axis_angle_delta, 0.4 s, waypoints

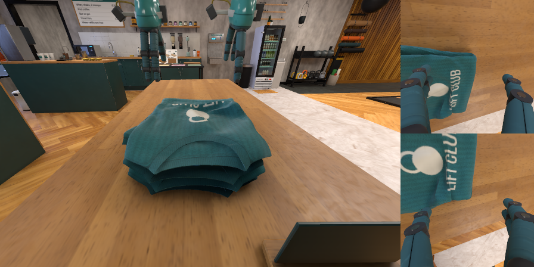R 659 -95 207, 28 1 -96, 96 -1 28, 126, tips 0 -76 145, 12 74 147, -12 74 147. L 666 123 205, 26 1 -97, 97 -1 26, 126, tips 0 76 145, 12 -74 147, -12 -74 147. Base. Head 0 30. Camera 199 0 242, 87 0 -50, 0 -100 0

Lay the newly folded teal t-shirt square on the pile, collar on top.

right position: -3.5 0.1 2.4; rotation: 0.00 1.00 0.01 5.0; thumb: 0.0 0.1 0.1; index: 0.0 0.1 0.0; middle: 0.0 0.0 -0.1
left position: -3.3 1.0 2.4; rotation: 0.01 1.00 -0.01 4.5; thumb: 0.0 0.0 0.1; middle: 0.0 0.0 0.0
base: 0.0 0.0 0.0
